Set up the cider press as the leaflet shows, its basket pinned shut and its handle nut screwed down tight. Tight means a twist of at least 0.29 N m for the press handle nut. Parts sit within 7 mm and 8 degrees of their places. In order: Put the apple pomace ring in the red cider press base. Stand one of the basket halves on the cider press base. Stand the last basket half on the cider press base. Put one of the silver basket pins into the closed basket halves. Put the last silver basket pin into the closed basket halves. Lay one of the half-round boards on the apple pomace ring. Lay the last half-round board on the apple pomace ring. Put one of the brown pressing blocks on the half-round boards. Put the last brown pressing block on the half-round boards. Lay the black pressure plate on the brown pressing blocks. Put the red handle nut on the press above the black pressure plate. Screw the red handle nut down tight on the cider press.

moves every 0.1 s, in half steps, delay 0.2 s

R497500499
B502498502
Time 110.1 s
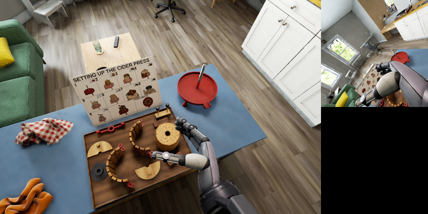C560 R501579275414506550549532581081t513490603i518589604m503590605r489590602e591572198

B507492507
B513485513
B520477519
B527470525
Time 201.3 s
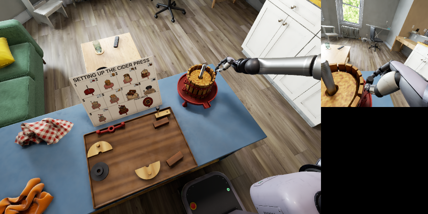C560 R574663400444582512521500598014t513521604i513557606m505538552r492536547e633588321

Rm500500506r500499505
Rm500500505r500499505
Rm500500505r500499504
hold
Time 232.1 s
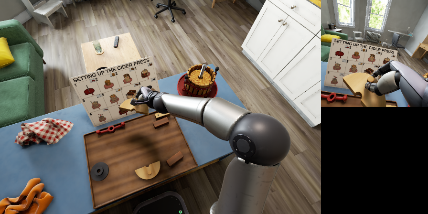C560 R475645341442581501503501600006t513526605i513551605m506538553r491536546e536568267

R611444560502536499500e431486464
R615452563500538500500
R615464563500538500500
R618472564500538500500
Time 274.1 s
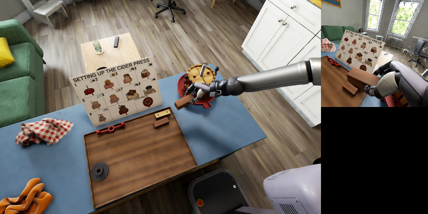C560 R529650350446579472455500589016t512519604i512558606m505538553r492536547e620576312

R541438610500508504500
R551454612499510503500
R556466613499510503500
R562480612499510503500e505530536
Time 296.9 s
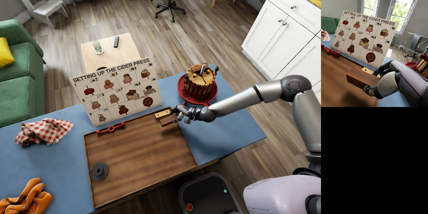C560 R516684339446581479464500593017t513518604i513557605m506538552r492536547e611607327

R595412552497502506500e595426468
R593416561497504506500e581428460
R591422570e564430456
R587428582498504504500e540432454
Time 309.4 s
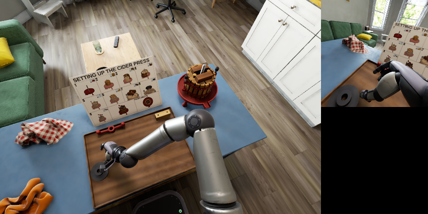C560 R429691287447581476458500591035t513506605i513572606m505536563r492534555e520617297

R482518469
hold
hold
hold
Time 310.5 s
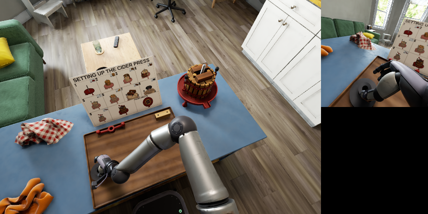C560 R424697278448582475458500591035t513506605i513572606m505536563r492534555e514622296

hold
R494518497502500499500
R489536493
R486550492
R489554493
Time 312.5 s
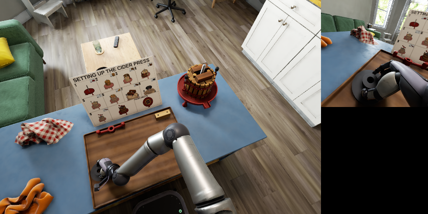C560 R422710277448582476458500591027t514511605i513566606m505536563r492534555e510632294

Rt499504500i500494500
Rt499504500i500494500
Rt499501500i500499500
Rt499507499i500492498m500500499r500500499
Rt500515497i501485496m500500497r500500498
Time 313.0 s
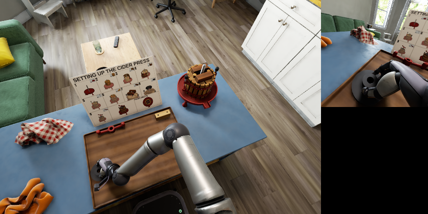C560 R422710277448582476458500591022t514514605i513561605m505536561r492534554e510632294

R499498498t500521495i502479494r500500497
R501486497t501520495m500500497
R501472497t501521495i503479494m500500497r500500498
R499456498t502518496i503481495r500500498
R499448498t502520495i503479494m500500497r500500498
R500446500r500500498
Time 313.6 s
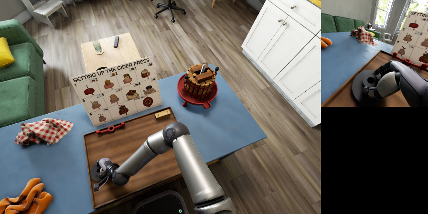C560 R422707277448582476458500591021t512515604i512561605m505536558r492534552e510630294

R502454499m500500497r500500498
R502470499r500500498
hold
Rm500501499r500501498
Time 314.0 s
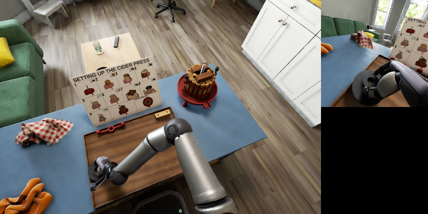C560 R422699277448582476458500591021t513515604i512561605m505536554r492534549e511624295

hold
hold
R512484509500504500500e514494504
R529468522500508500500m500501499r499501500e536480509
R549448541500512500500
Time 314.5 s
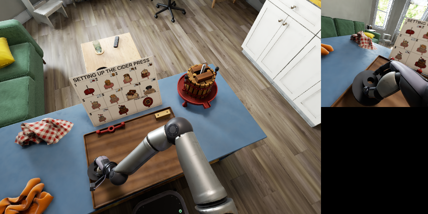C560 R422699277448582476458500591021t513515604i512561605m505537553r492535547e512623295

R567432551500516500500
R576422560500518500500
R581418564500520500500
R582416566500520500500
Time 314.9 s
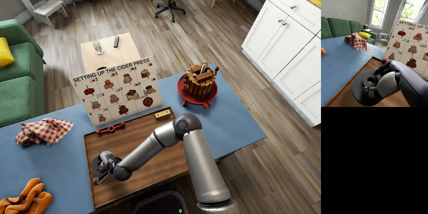C560 R432689286446582481466500594022t513515604i512561605m505538552r491536547e523615297

R582416566500520500500e599438484
R582416566500520500500e602442476
R582416566500522500500e598446469
R582414566502522499500e595448461
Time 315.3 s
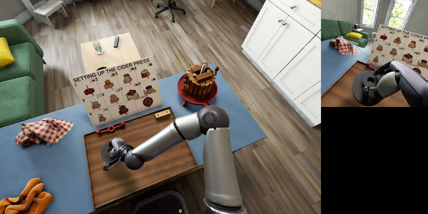C560 R444677296444582486476500597022t513515604i512561605m505538552r491536547e540604295

R581414564502522499500
R581416564500520500500
R582416566500520500500
R583418567500522500500
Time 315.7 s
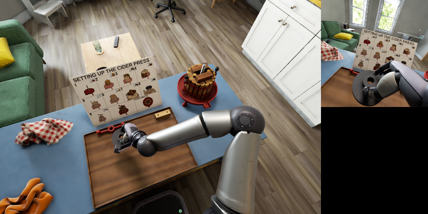C560 R458662308443582494489499599022t513515604i512561605m505538552r491536547e557595288

R584422569500522500500
R587430570500522500500e566498455
R589436573500524500500e562508459
R592442576500524500500e553514464
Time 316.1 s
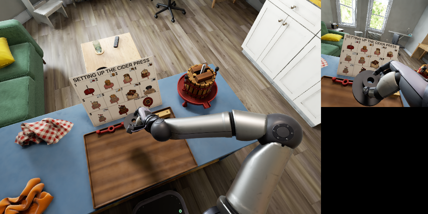C560 R473649321442582501501500600022t513515604i512561605m505538552r491536547e570592279

R595448577502524499500e546516468
R596456578501524497500e541520474
R596464578502526499500
R598472582500526500500
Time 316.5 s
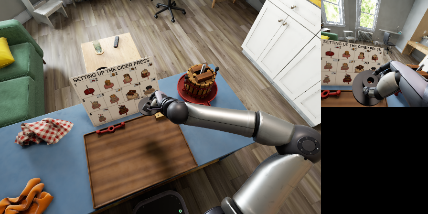C560 R489640335443582509515500599022t513515604i512561605m505538552r491536547e579595273

R600478581500526500500
R601484582500526500500
R601492582502528499500
R601500582502528499500
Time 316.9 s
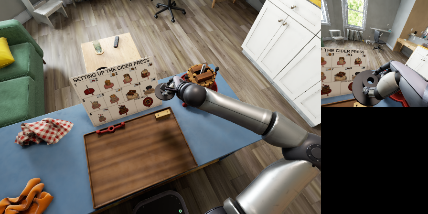C560 R506636349445582517530500595022t513515604i512561605m505538552r491536547e583598271

R600504581502528499500
R600504581500526500500
R600504581500526500500
R600504581502526499500
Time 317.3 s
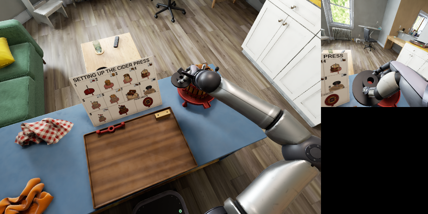C560 R524636365448582526545500589022t513515604i512561605m505538552r491536547e583600272

R598506582502526499500
R596504578502526499500
R589502573502524499500
R572500560502520499500
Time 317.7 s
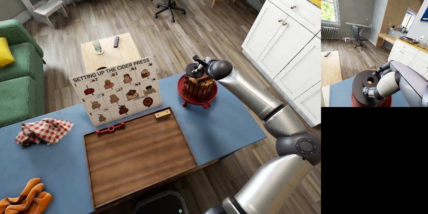C560 R544638381454582534559500580022t513515604i512561605m505538552r491536547e579601277

R550500543502516499500
R527498523
hold
hold
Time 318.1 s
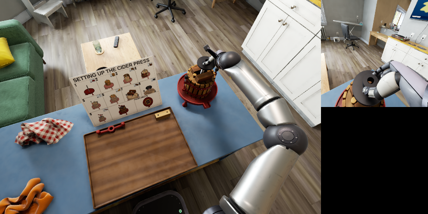C560 R554639390457582539567500574022t513515604i512561605m505538552r491536547e574602281

hold
hold
hold
hold
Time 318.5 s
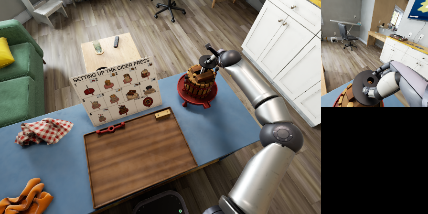C560 R555639391458582539568499574022t513515604i512561605m505538552r491536547e573602282

R499492494
R498492492
hold
R497494495
hold
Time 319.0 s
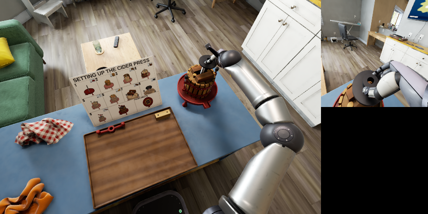C560 R555639391458582539568499574022t513515604i512561605m505538552r491536547e574602281

hold
R494502501
R490508503501500502500
R487514505
R489514504
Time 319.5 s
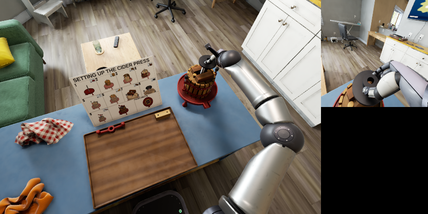C560 R554639391458582539568499574022t513515604i512561605m505538552r491536547e573602282

R492508502
hold
R498496497502500499500
hold
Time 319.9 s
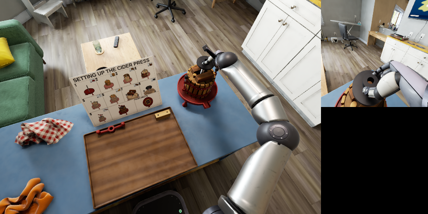C560 R552642392457581539568500574022t513515604i512561605m505538552r491536547e572603283

hold
hold
R498502497
R498508497
